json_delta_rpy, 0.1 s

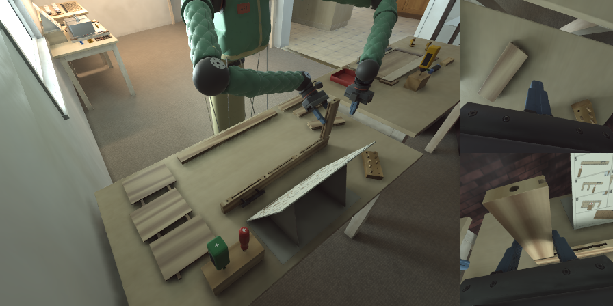R 703 -4 163, 84 2 -54, 2 -100 0, 55. L 705 192 112, 0 0 -100, 100 3 0, 0. Base. Camera 1168 -803 782, -62 37 -69, 57 82 -7

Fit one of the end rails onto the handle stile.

{"right": {"position": {"x": 0.2, "y": 0.2, "z": -0.5}, "grip": 0.40}}
